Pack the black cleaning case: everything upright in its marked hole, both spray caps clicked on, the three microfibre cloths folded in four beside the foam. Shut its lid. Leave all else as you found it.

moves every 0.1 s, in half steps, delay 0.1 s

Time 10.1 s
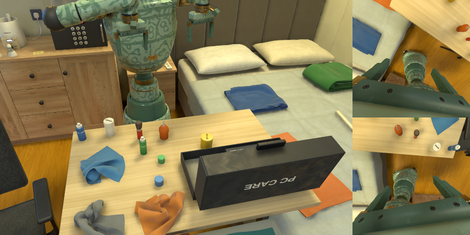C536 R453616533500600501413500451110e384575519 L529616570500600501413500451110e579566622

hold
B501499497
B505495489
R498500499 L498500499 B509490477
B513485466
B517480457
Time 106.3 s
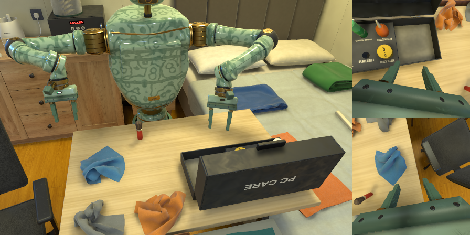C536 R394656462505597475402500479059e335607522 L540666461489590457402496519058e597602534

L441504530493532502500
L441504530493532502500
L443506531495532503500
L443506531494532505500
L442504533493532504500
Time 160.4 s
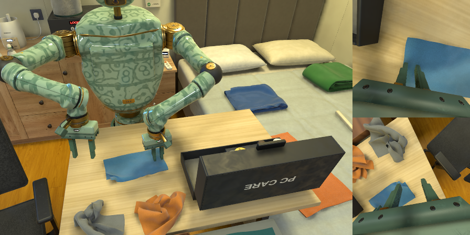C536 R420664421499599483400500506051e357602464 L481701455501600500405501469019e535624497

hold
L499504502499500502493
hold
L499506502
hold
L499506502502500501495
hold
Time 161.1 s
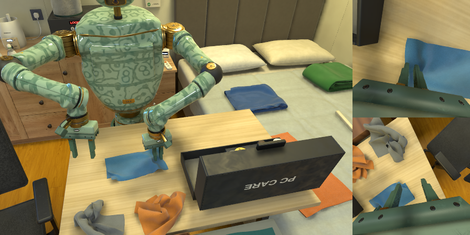C536 R420664421499599483400500506051e357602464 L481701455500600499405500469013e535624497

L499504502500500500500
hold
L500506500500500500495
L499506502500500500495
hold
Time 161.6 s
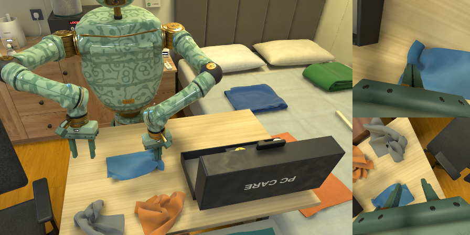C536 R420664421499599483400500506051e357602464 L481701455501600500405501469002e535624497

hold
hold
hold
L499504502
hold
L499506502
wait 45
L499504502
L499502502
L499500502
L499498502
L498490501
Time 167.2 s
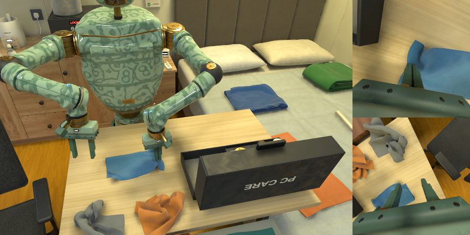C536 R420664421499599483400500506051e357602464 L481701455501600500405501469002e535623497

L498482499
L498472499
L498466501
L498464501
L498462501
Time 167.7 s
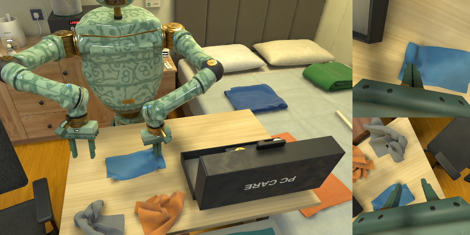C536 R420664421499599483400500506051e357602464 L480694455501600500405500469002e536620497

L496460499
L496462501
L498470501
L499480502
L499488502
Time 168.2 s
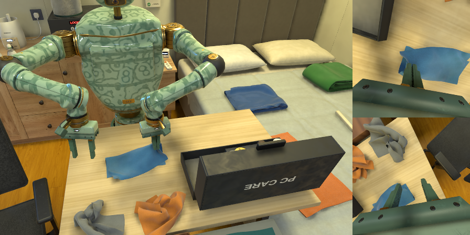C536 R420664421499599483400500506051e357602464 L479685455501600500405500469002e536614497

hold
hold
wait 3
L501498496
L502498492
L502498486
